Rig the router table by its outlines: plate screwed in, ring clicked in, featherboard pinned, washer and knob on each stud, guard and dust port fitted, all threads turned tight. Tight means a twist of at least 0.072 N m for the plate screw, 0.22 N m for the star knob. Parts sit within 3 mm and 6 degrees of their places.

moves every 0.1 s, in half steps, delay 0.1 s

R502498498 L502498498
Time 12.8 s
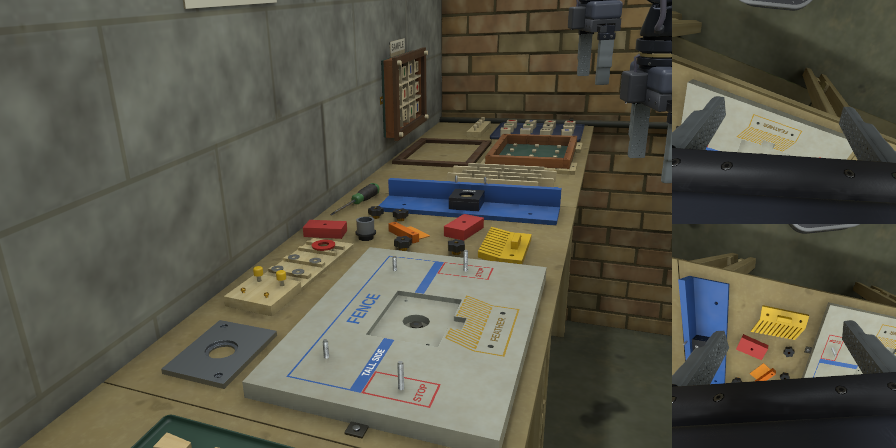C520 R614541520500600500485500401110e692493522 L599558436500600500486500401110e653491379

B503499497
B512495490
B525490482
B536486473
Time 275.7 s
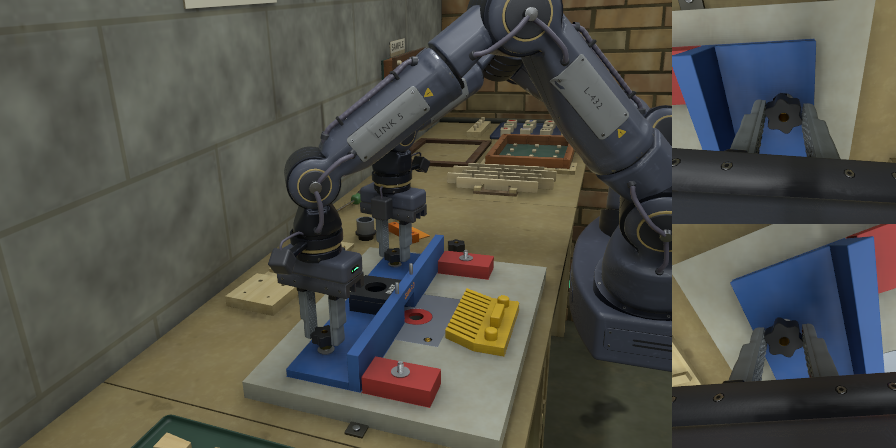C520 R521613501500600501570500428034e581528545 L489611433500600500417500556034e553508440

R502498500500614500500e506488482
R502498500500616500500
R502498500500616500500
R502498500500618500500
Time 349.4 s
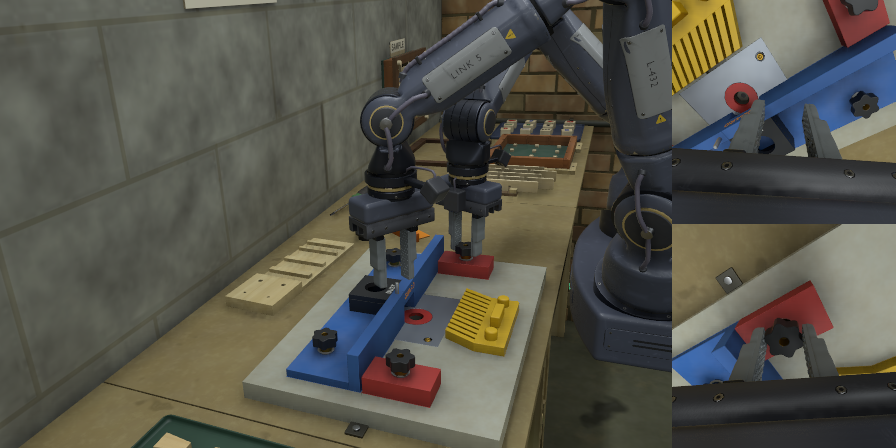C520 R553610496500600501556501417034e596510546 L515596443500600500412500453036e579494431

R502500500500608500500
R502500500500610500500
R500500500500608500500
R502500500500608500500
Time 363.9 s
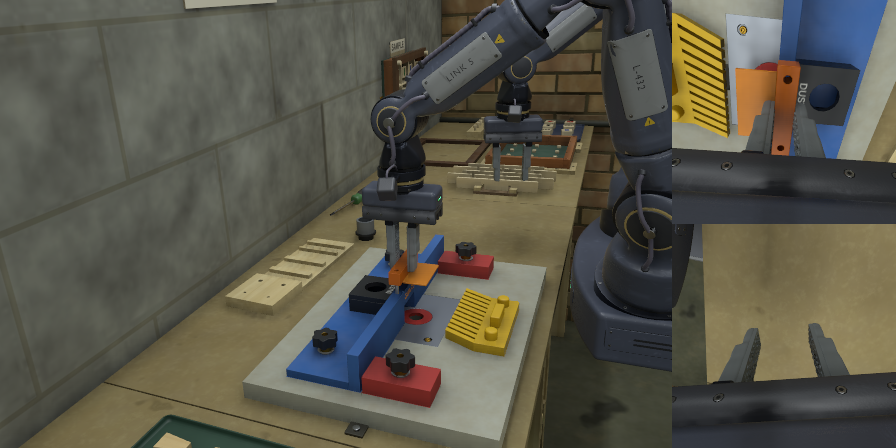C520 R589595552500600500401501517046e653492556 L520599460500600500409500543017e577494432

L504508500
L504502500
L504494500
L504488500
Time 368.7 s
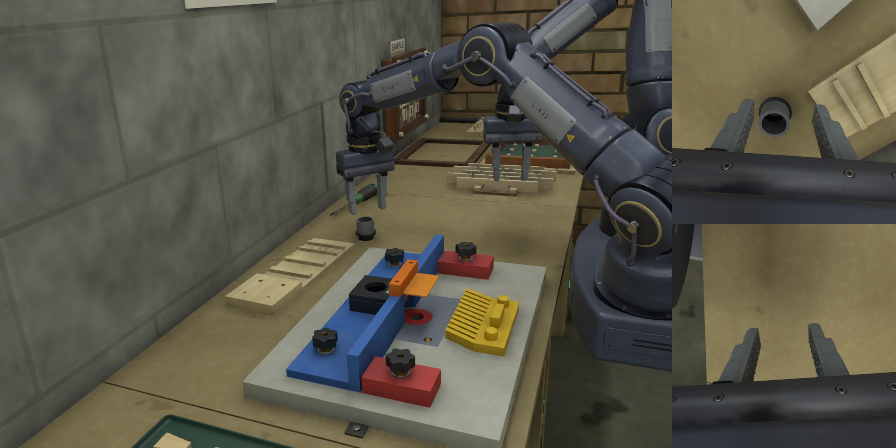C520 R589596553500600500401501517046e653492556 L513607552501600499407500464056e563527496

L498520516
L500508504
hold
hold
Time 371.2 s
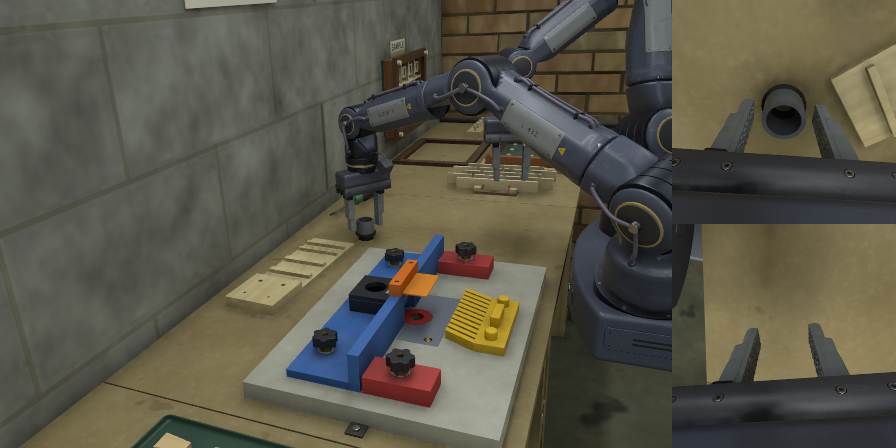C520 R589596553501600499401501517046e653492556 L512619558500600500409500459056e561537501

L500498498500500500460
L502498498500500500490
L502498498500500500490
L502498498502500500490
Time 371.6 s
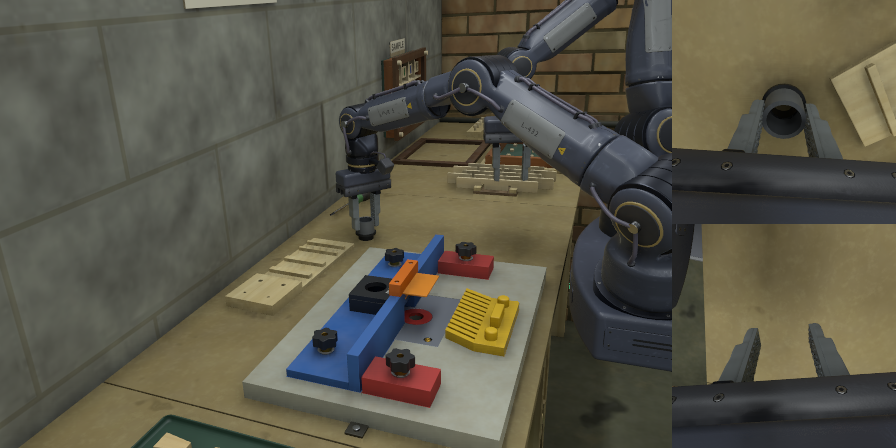C520 R589596553500600499401501517046e653492556 L512619559500600499409500459037e561538501

hold
L500498496500500500500
hold
hold
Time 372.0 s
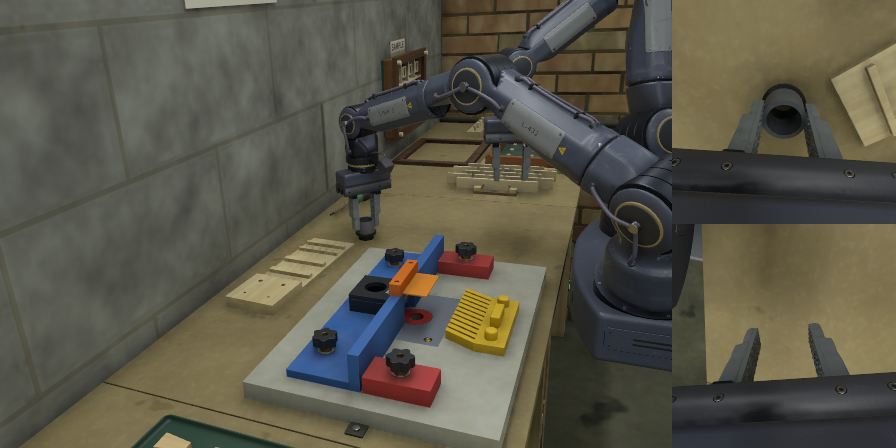C520 R589596553501600499401501517046e653492556 L512619558500600500409500459037e561537501

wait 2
L502484498
L502466494
L500446476
L501438452500498500500
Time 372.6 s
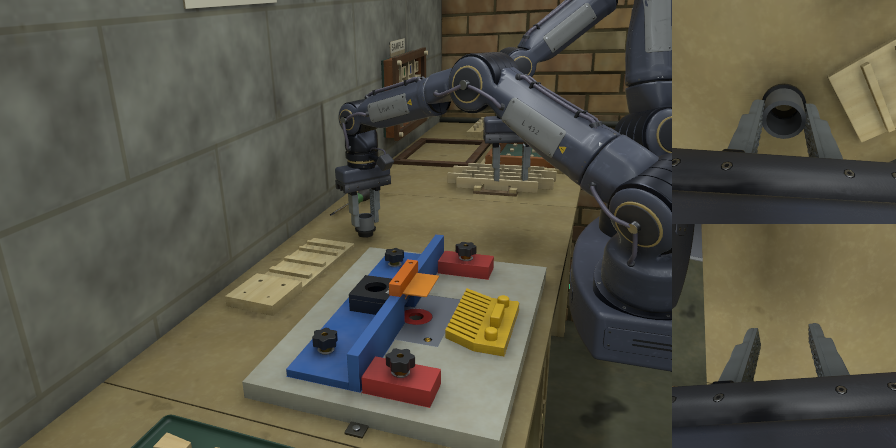C520 R589596553501600499401501517046e653492556 L512615558500600500409500459037e561536501

L501446420e517426454
L500458394500498500500
L500468384
L500476384500496500500
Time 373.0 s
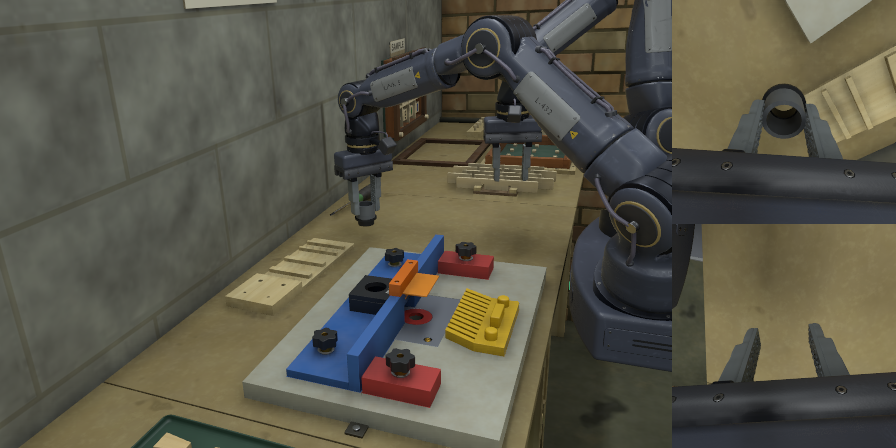C520 R589596553501600499401501517046e653492556 L512604542500600500409500458037e565520490

L500482380
L500484382498498498500
L498484380498498498500
L500486382498498500500
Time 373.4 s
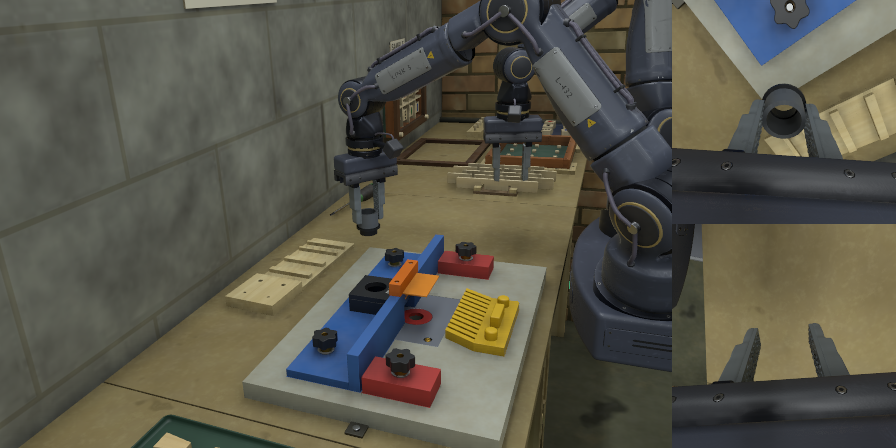C520 R589596553501600499401501517046e653492556 L511600517500600500410500456037e567507473

L500488382500496500500
L500488380500496500500e515472436
L500490382
L500492386498498500500
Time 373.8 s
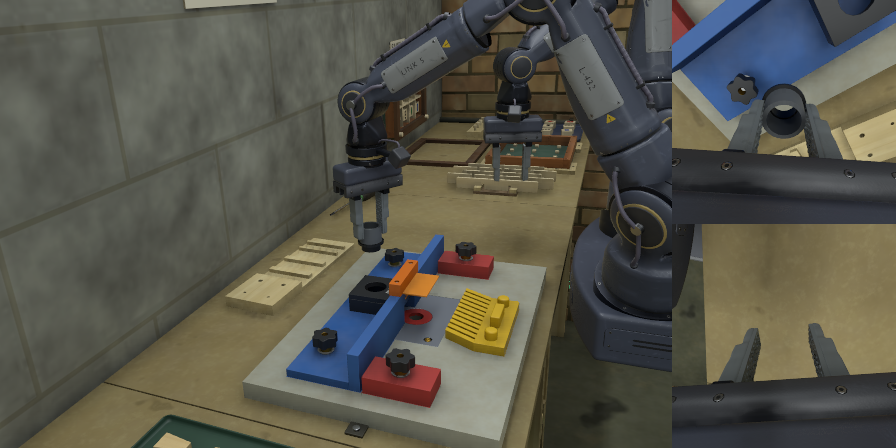C520 R589595552501600499401501517046e653492556 L510598491500600501411501454037e569499458

L500498390
L500504406500498500500
L501514438
L503520472
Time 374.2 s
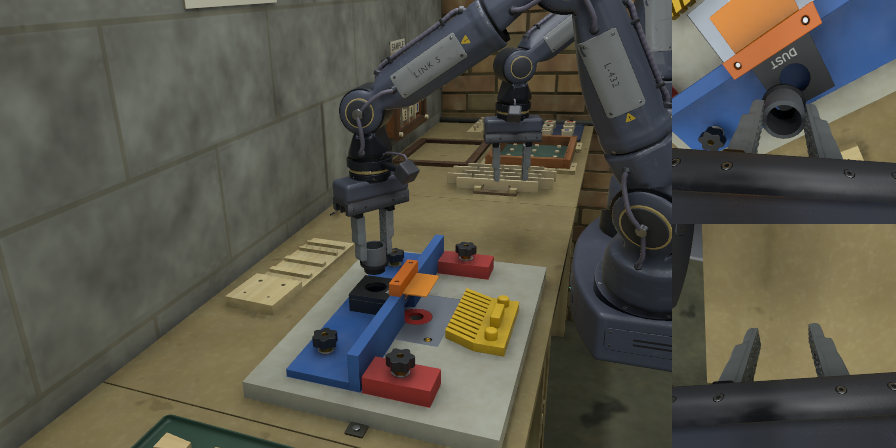C520 R589596552501600499401501517046e653492556 L510598468500600500412500453037e572496445

L500514492
hold
L502498500
hold
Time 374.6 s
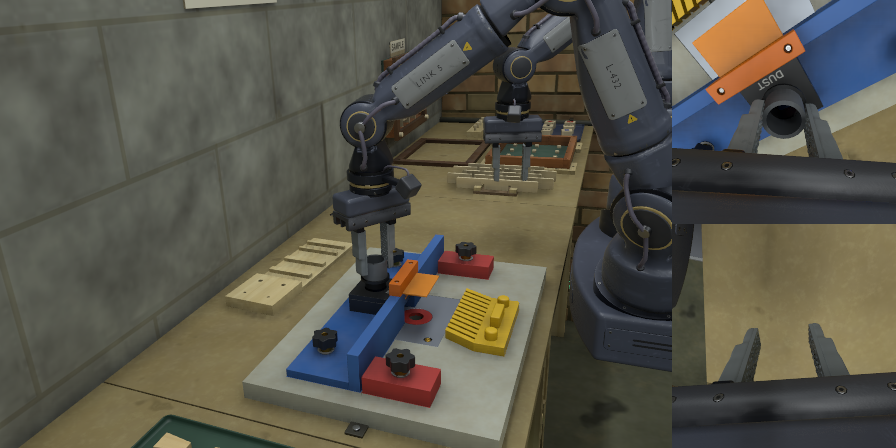C520 R589596552501600500401501517046e653492556 L510601464501600500412500453037e570497444

hold
hold
L502498502
hold
hold
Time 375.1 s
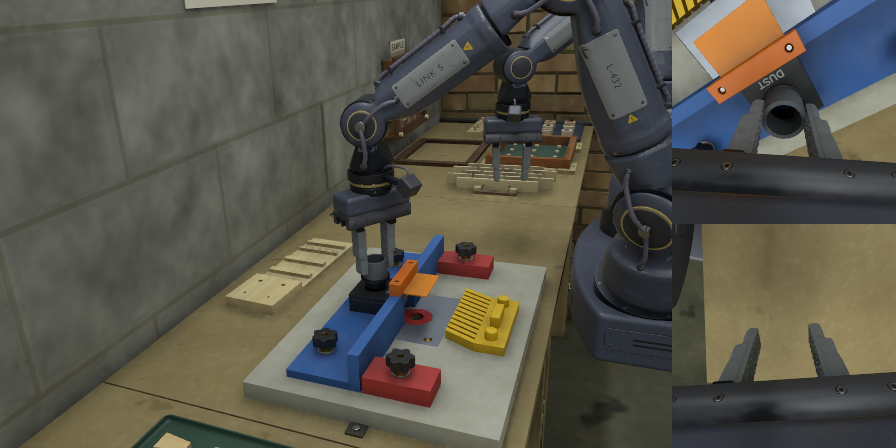C520 R589596552501600500401501517046e653492556 L510600464500600500412500453037e571497444

hold
L502502500
L502506500
L502508500
L502508500
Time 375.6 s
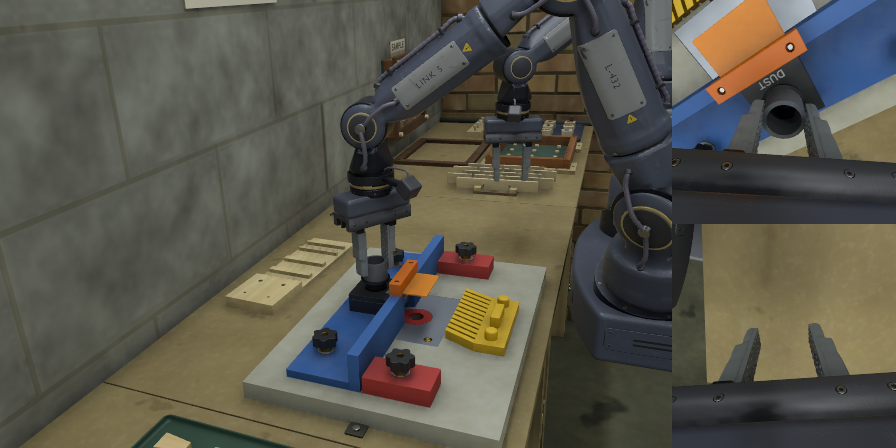C520 R589596552501600500401501517046e653492556 L510602465500600500412500453037e570497445

L502514498
L502518498
L502514498498498502500
hold
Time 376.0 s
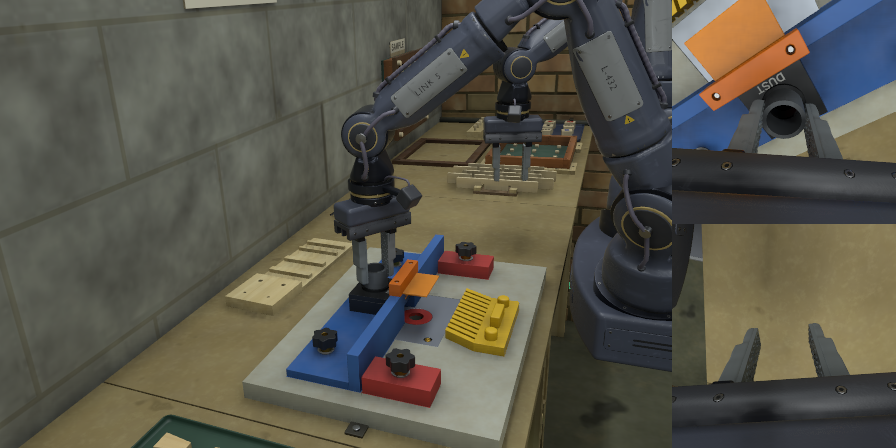C520 R589596552501600500401501517046e653492556 L510605465500600500412500453037e569498445

L502500498500500500500
hold
hold
L502500498500500500513
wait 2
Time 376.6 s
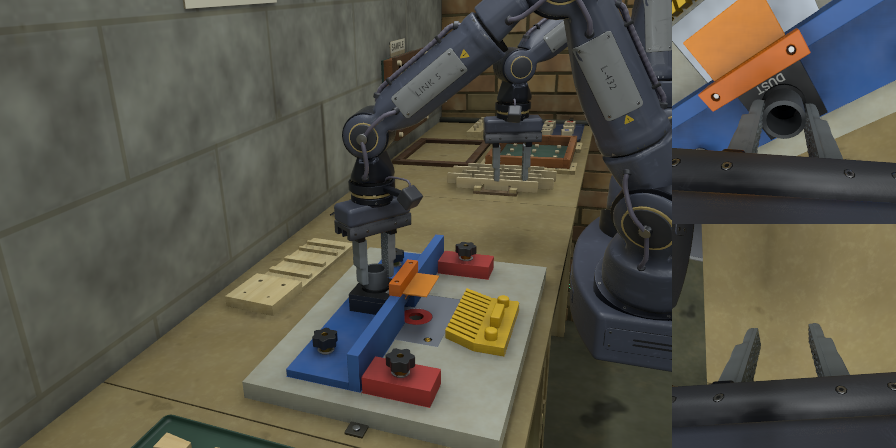C520 R589596552501600500401501517046e653492556 L510605465500600500412500452037e569498446

hold
hold
hold
L502496500
L502480500
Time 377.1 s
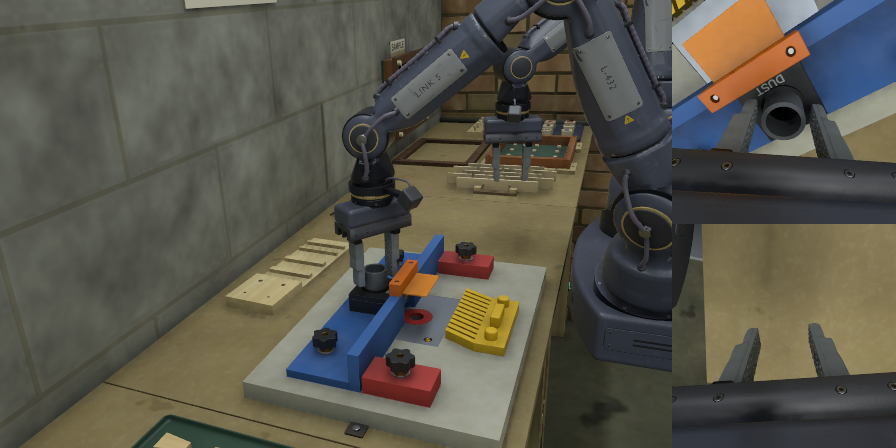C520 R589596552501600500401501517046e653492556 L510605464500600500412500452050e569498446

L502460496
L500436482
L499422464
L499426448
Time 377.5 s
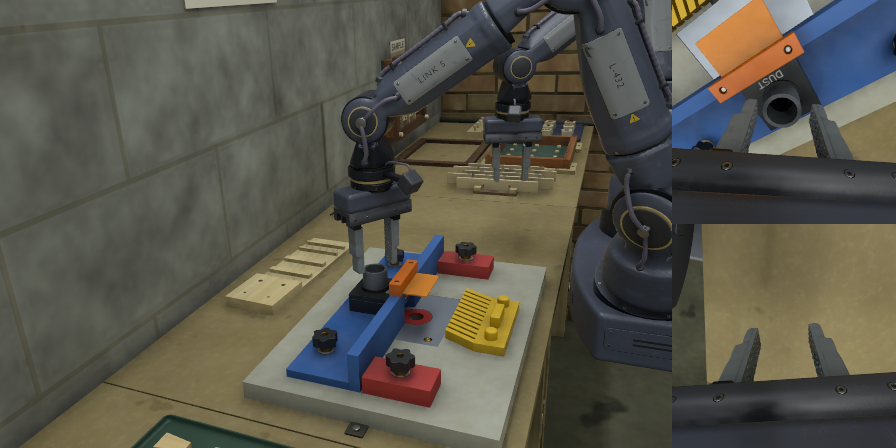C520 R589596552501600500401501517046e653492556 L510597463500600500412500452050e573496442

L499438440
L499470456
L500496476
L502506492
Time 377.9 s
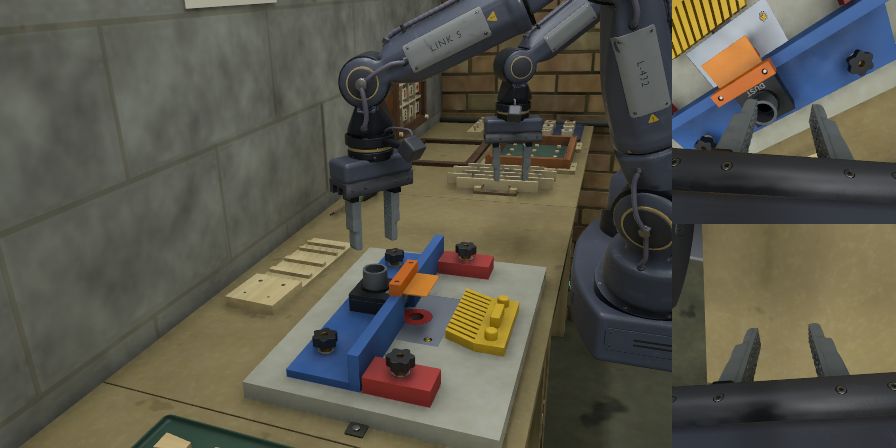C520 R589595552501600500401501517046e653492556 L509585452500600500412500452050e578494434

L502502498
hold
hold
hold
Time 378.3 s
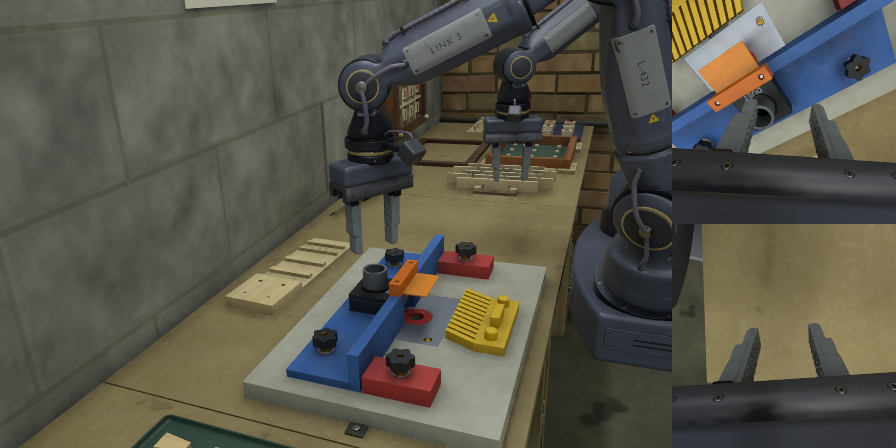C520 R589596552501600500401501517046e653492556 L509585451500600500412500452050e578494434

hold
hold
hold
hold
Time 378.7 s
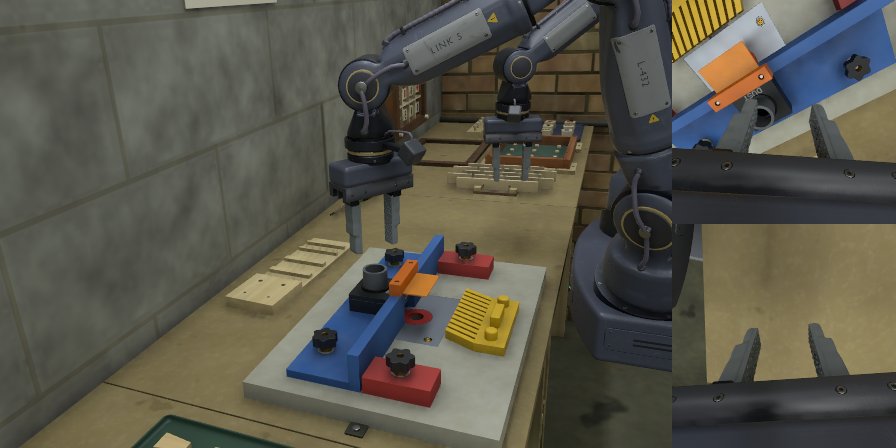C520 R589596552501600500401501517046e653492556 L509585451500600500412500452050e578494434

hold
hold
hold
hold
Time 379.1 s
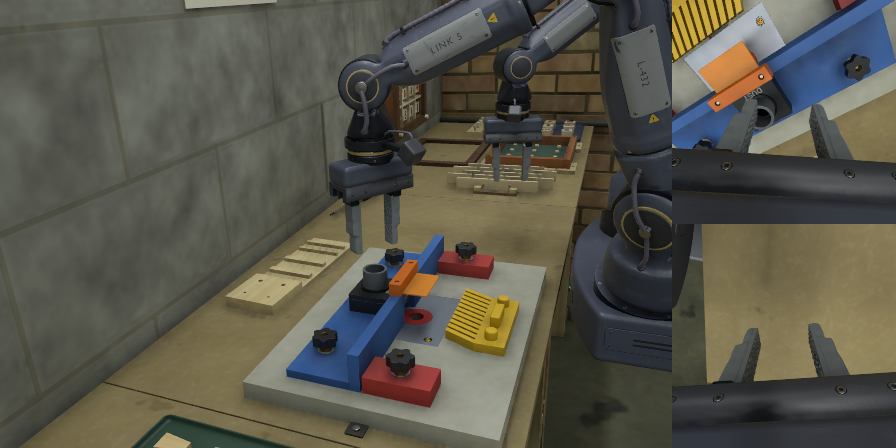C520 R589596552501600500401501517046e653492556 L509585451500600500412500452050e578494434

done
